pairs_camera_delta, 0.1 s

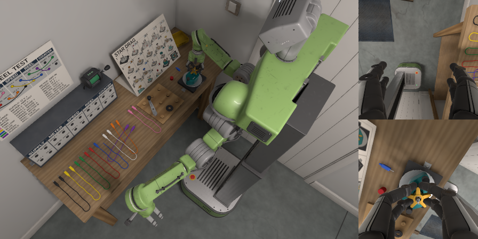R 94 -307 1536, -4 46 89, 98 19 -5, 1, tips 18 -9 145, 18 8 145, -18 17 146, -18 -18 146. L -144 374 1062, -5 46 89, -79 -57 25, 126, tips 18 74 147, 18 -74 147, -18 -74 147, -18 74 147. Base. Camera 1309, 4 -47 -88

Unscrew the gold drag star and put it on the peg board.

R: position x=-6 y=+0 z=-1 rotation rx=+1.2 ry=-13.2 rz=-25.3 grip=-1 thumb thumb_x=+0 thumb_y=+8 thumb_z=-4 index index_x=+0 index_y=-14 index_z=-7 middle middle_x=+0 middle_y=-18 middle_z=-7 ring ring_x=+0 ring_y=+18 ring_z=-7 | L: position x=+0 y=+0 z=+0 | base forward=+0 left=+0 turn_left=+0.0
